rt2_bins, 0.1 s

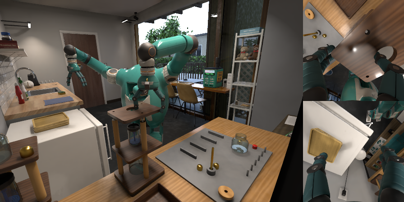R 249 -421 1157, 0 -1 -100, 0 100 -1, 126, tips 0 -75 146, 12 74 147, -12 74 147. L 527 227 1104, 0 -1 -100, 21 -98 1, 92, tips 0 56 146, 12 -53 147, -12 -54 147. Base. Camera 1098 423 1315, -91 -30 -28, -29 95 -5

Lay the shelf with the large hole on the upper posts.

0 128 128 128 128 128 128 0 128 128 128 128 128 128 128 128 128 128 128 126 128 128 128 98 128 128 128 128 128 128 128 128 128 128 128 128
